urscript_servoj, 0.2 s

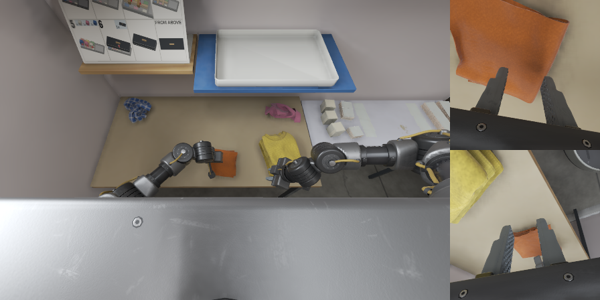R joints 51 46 -104 122 -34 -50 65, 341 -194 911, 26 26 -93, -93 34 -16, 30. L joints 16 9 -44 82 -36 -66 77, 447 52 817, 25 -15 -96, 6 99 -14, 42. Torso joints 943. Base. Head 0 64. Camera 112 0 1617, 44 0 -90, 0 -100 0
servoj([0.8914, 0.8105, -1.8169, 2.1345, -0.5938, -0.8662, 1.1293]) # right
rq_move(186) # right
servoj([0.2794, 0.1636, -0.7612, 1.4312, -0.6348, -1.1519, 1.3524]) # left
rq_move(157) # left
set_torso([0.943])
set_base([0.000, 0.000, 0.0000])
set_head([0.0011, 1.1160])

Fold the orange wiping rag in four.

servoj([0.8917, 0.8110, -1.8169, 2.1358, -0.5943, -0.8668, 1.1300]) # right
servoj([0.2899, 0.1793, -0.7806, 1.3869, -0.6073, -1.1015, 1.3351]) # left
set_base([0.000, 0.000, 0.0002])
set_head([0.0011, 1.1148])
